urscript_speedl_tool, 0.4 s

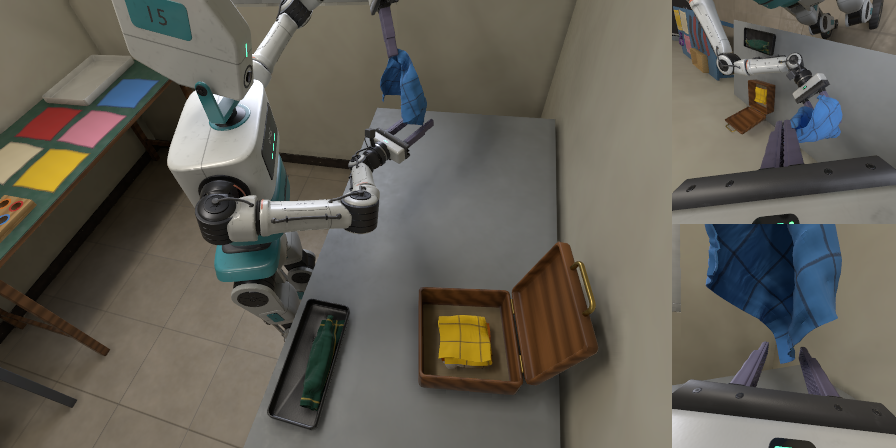R 152 800 1028, 77 -8 63, 64 0 -77, 57. L 69 563 1023, 12 76 -64, -14 65 75, 2. Base. Camera 1052, -11 77 62, 99 15 0

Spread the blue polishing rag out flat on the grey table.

speedl(in_tool([0.000, -0.001, 0.001, 0.00, 0.00, 0.00]), a=5) # right
rq_move(196) # right
speedl(in_tool([0.000, 0.000, 0.000, 0.00, 0.00, 0.00]), a=5) # left
rq_move(255) # left
set_base([0.000, 0.000, 0.000])
